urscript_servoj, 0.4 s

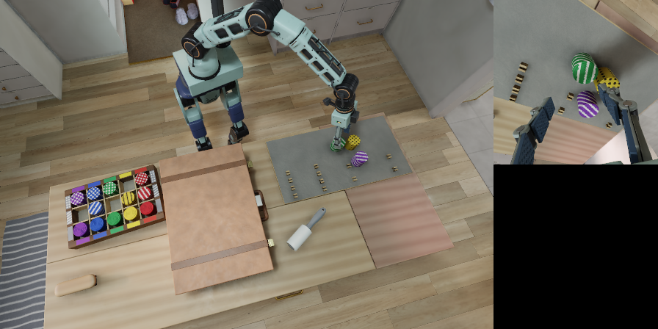R joints -35 47 0 73 -2 42 5, 601 390 149, 26 16 -95, -51 86 0, 78. Torso joints 424. Base. Camera 888 -196 1116, -34 16 -93, 44 90 -1
servoj([-0.6109, 0.8152, -0.0035, 1.2765, -0.0287, 0.7402, 0.0865])
rq_move(112)
set_torso([0.424])
set_base([0.000, 0.000, 0.0000])

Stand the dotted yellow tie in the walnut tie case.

servoj([-0.6886, 1.0228, 0.0114, 0.9571, -0.0433, 0.8521, 0.1096])
